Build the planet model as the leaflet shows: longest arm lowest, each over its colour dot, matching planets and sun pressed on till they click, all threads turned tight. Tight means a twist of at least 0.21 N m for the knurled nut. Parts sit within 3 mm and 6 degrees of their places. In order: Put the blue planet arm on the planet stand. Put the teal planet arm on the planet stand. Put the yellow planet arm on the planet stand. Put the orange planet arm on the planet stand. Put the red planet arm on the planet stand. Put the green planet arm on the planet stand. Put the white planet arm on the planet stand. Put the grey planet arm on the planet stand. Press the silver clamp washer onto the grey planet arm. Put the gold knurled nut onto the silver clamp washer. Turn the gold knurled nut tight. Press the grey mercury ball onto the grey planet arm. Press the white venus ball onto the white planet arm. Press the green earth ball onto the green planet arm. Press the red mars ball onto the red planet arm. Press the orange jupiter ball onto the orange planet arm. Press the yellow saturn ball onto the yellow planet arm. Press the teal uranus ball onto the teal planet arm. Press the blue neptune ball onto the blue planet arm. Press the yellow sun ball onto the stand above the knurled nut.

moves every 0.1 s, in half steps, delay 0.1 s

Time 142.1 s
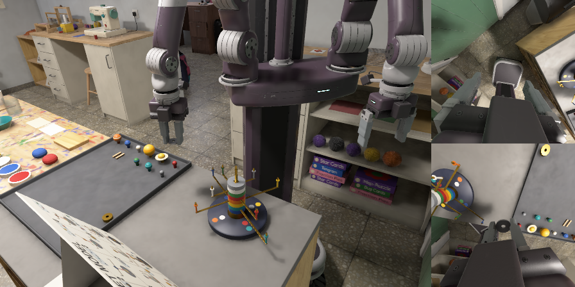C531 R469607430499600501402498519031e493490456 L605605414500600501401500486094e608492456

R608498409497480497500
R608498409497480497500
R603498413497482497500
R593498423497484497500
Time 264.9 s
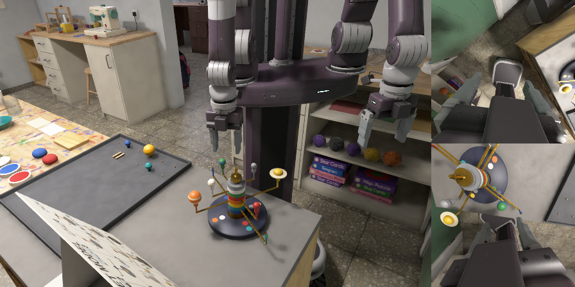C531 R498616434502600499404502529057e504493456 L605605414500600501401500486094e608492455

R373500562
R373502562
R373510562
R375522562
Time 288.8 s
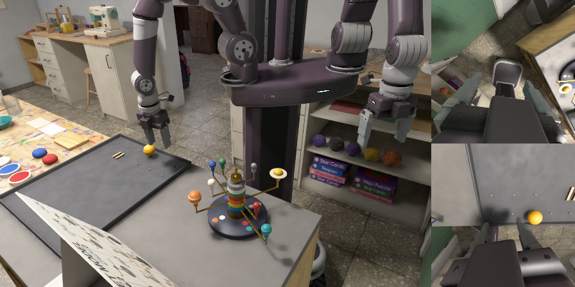C531 R442630472503600504411501546057e463509476 L605605414500600501401500486094e608492455

R442536577495500505500
R465534551497500505500
R483520524
hold
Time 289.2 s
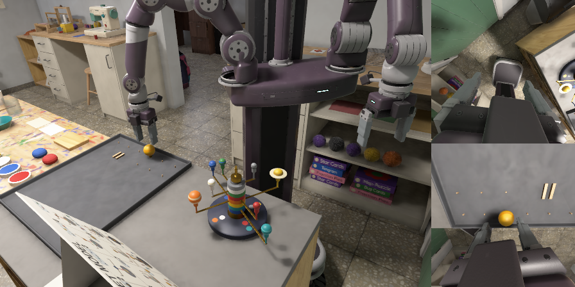C531 R431637486501600499411501546057e457516486 L605604414500600501401500486094e608492456

hold
hold
hold
hold
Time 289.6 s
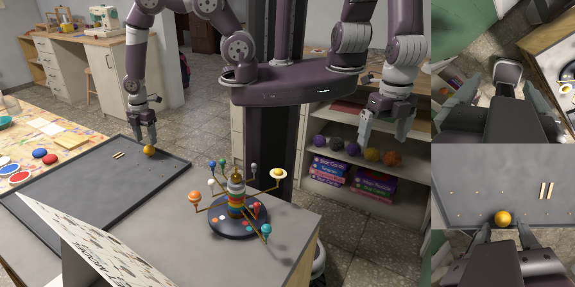C531 R431637486500600500411500546057e457516486 L605605414500600501401500486094e608492456

R502514501
R504530501
R504542499
R504542499
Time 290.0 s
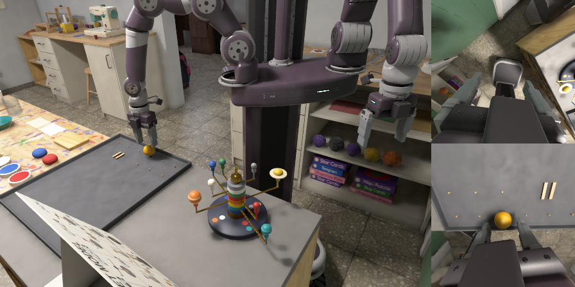C531 R431641486500600500411500546057e454520486 L605605414500600501401500486094e608492456

R502532501
R502520501
R502508501500500502500
hold
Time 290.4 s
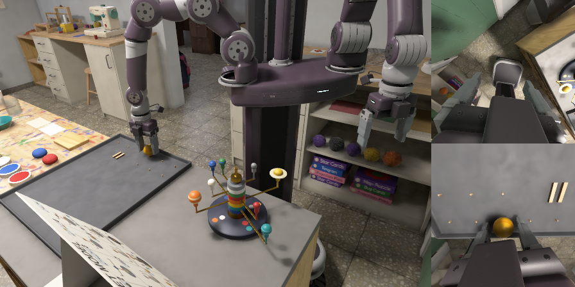C531 R431648486500600500411500546057e452525486 L605605414500600501401500486094e608492456

hold
R500498500500500500460
R500498500500500500460
R502498500500500500460
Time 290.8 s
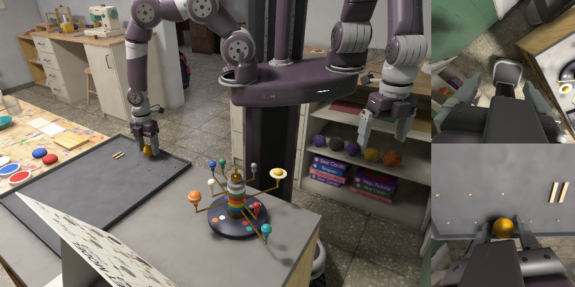C531 R431648486500600500411500546042e452525485 L605605414500600501401500486094e608492456

R502498500500500500490
R502498501500500500490
R502498501500500500490
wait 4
R500486500
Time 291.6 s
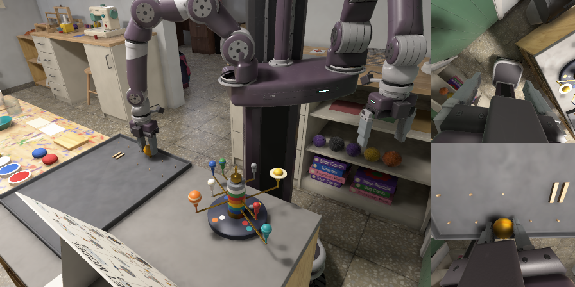C531 R431648486500600500411500546041e452525485 L605605414500600501401500486094e608492456

R500468500
R503440497
R512418489
R526400471
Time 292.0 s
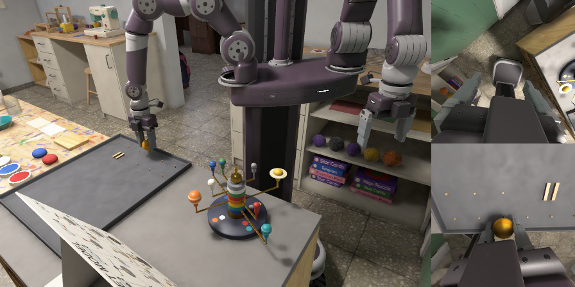C531 R432637485500600500411499546041e457515485 L605605414500600501401500486094e608492455

R543394453
R557398437
R565404427
R568410423
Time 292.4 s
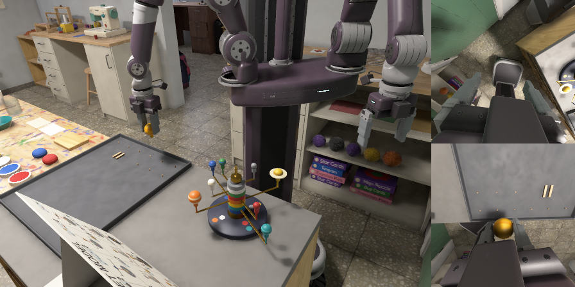C531 R442616473499600501411498546041e474497478 L605605414500600501401500486094e608492455

R572416422
R577428416
R584444409
R589466404
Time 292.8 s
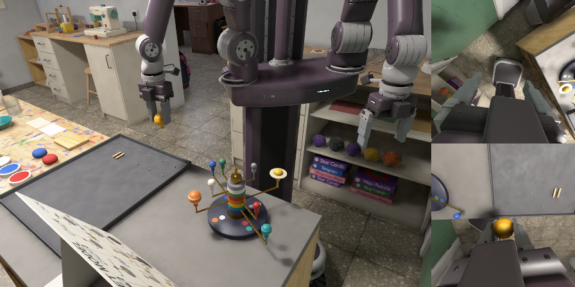C531 R458601456499600501411498546041e492486472 L605605414500600501401500486094e608492456

R590484401
R590494401
R590498401
R590500401
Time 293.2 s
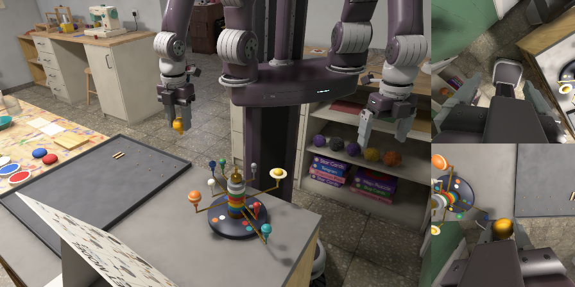C531 R476600436499600502411498546041e501485465 L605605414500600501401500486094e608492456

R590500403
R590500401
R590500403
R584500411
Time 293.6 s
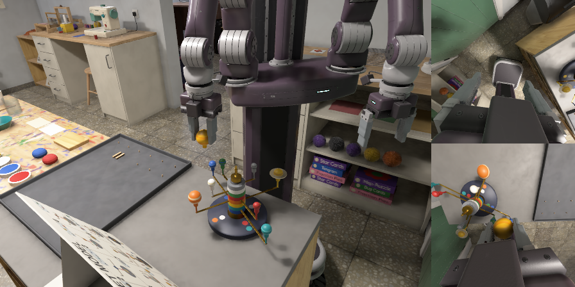C531 R494600416499600501411498546041e508487454 L605605414500600501401500486094e608492456

R574498421
R556498442
R535498463
R517498484
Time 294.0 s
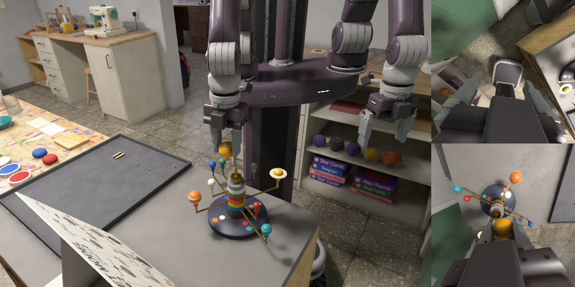C531 R505600403500600501411499546041e512490447 L606605413500600501401500486094e608492456

hold
hold
hold
R509502502
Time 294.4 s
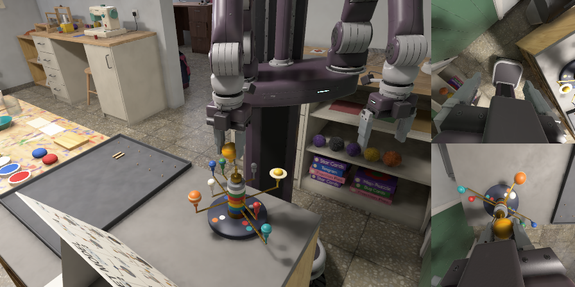C531 R506600402500600500411500546041e513490447 L605605414500600501401500486094e608492456

R515504503
R517504504
R513504505
R507510504
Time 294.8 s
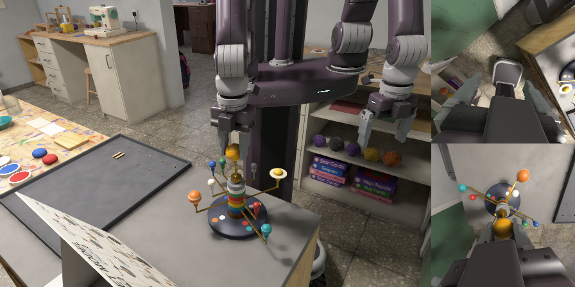C531 R509601402500600500411500546041e514491446 L605605414500600501401500486094e608492456

R502516501
R500516502
R500512502
R500506502
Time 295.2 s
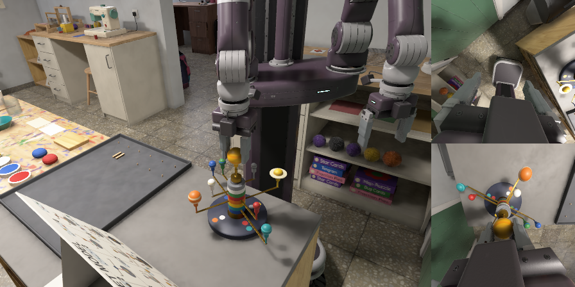C531 R509604402500600500411500546041e514492444 L605605414500600501401500486094e608492456

hold
hold
R500504502
R500510502
R500514502
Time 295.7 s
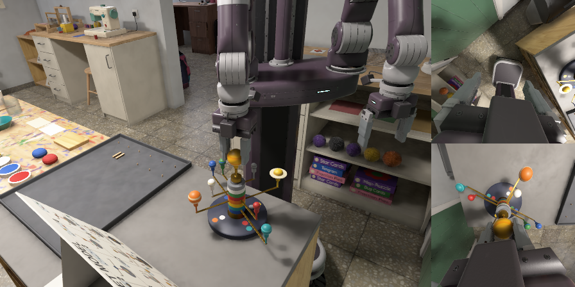C531 R509606402500600500411500546041e514493443 L605605414500600501401500486094e608492456

R500518502
R500520502
hold
hold
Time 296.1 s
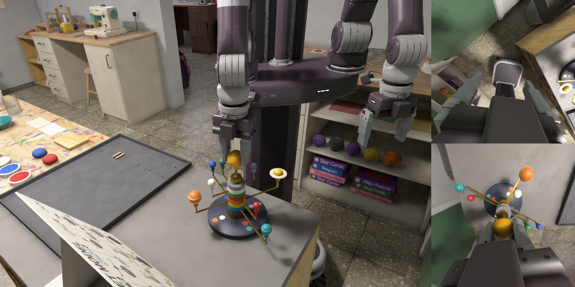C531 R509606402500600500411500546041e514493443 L606605414500600501401500486094e608492455

hold
R500510502
R501502504
R500498502
hold
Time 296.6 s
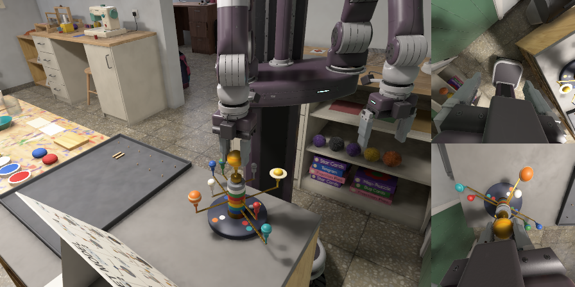C531 R509606402500600500411500546041e514493443 L605605413500600501401500486094e608492456

R502496501
hold
hold
R500498502
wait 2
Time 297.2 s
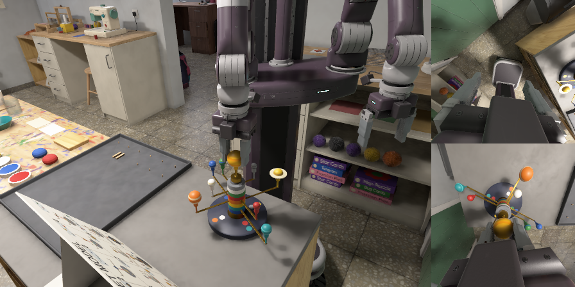C531 R509606402500600500411500546041e514493443 L605605414500600501401500486094e608492456

hold
R500498502500500500512
hold
hold
hold
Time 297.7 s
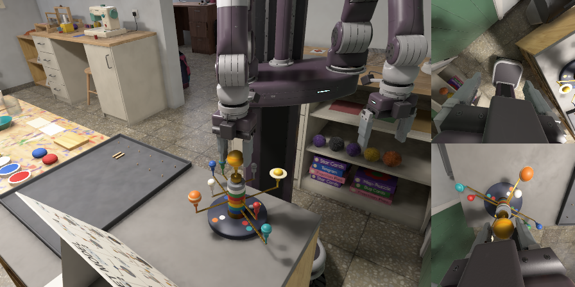C531 R509606402500600500411500546053e514493443 L605605414500600501401500486094e608492456

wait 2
R500486502500500502540
R502468501
R503444503
R502428508
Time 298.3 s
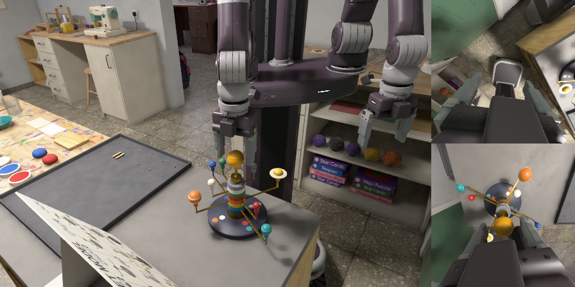C531 R509602402500600500411499546093e514490447 L605605413500600501401500486094e608492456

R503430524
R507444548
R510466578
R512486604
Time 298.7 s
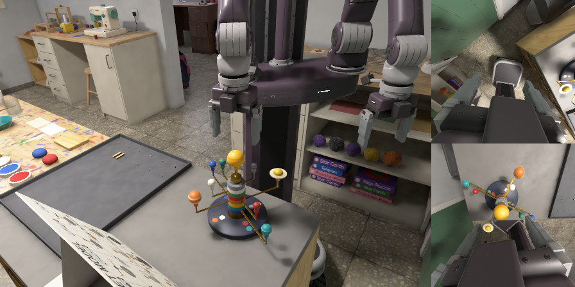C531 R510589409499600500411500546093e516483461 L605605414500600501401500486094e608492456

R514496614e508470578 Le500500502
R513498608e507472572 Le501502504
R508498580
R505500550
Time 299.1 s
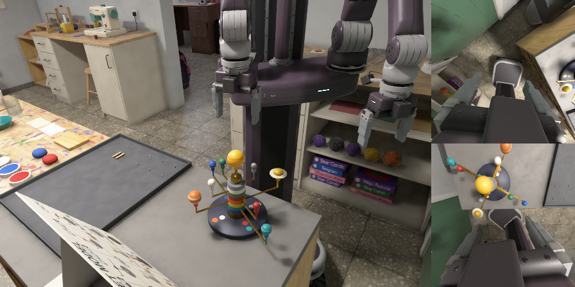C531 R512588430499600499411500546093e517478476 L605605414500600501401500486094e608492456

R504500526
hold
hold
hold
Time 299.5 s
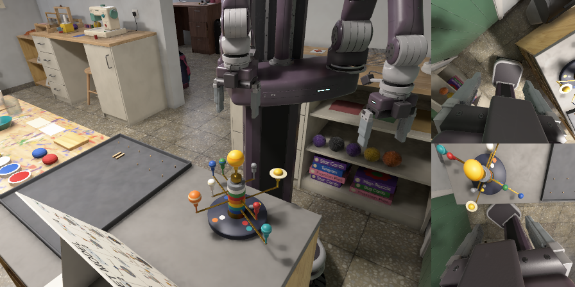C531 R513588435499600500411500546093e517478479 L605605414500600501401500486094e608492456

hold
hold
hold
hold
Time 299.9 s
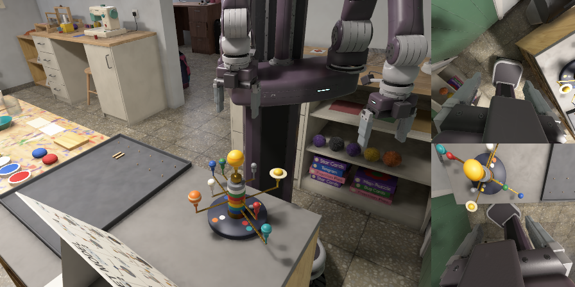C531 R513588435500600500411499546093e517478479 L605605414500600501401500486094e608492456

hold
hold
hold
hold
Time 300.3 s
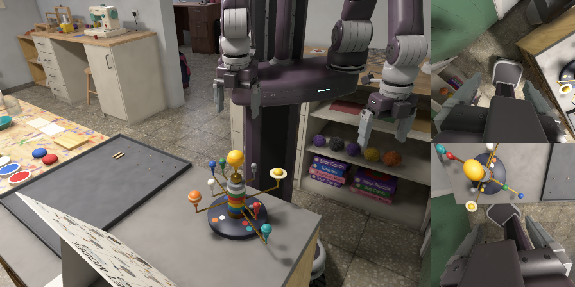C531 R513588435500600500411499546093e517478479 L605605414500600501401500486094e608492456

done
